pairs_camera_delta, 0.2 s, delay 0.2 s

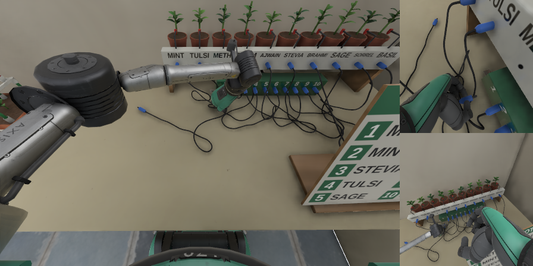R 289 -169 97, -62 27 74, 52 -57 64, 14, tips 17 26 106, 17 68 108, 6 43 74, -10 41 66, -22 39 60. L 109 -129 556, 44 7 89, 87 -28 -41, 2, tips 17 -34 107, 18 -57 109, 6 -46 62, -10 -43 56, -22 -42 51. Base. Head 0 43. Camera 409, 0 -57 -82

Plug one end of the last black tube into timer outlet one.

R: position x=+0 y=+0 z=+0 thumb thumb_x=+0 thumb_y=+0 thumb_z=-1 index index_x=-1 index_y=+0 index_z=+0 middle middle_x=+0 middle_y=+0 middle_z=+0 ring ring_x=+0 ring_y=-1 ring_z=+0 little little_x=+0 little_y=+0 little_z=+0 | L: position x=-1 y=+6 z=-1 rotation rx=+0.2 ry=-0.1 rz=-0.8 grip=-2 thumb thumb_x=+1 thumb_y=-7 thumb_z=-3 index index_x=+1 index_y=+7 index_z=-4 middle middle_x=+0 middle_y=+0 middle_z=-1 ring ring_x=+0 ring_y=+0 ring_z=-1 little little_x=+0 little_y=+0 little_z=+0 | base forward=+0 left=+0 turn_left=+0.0
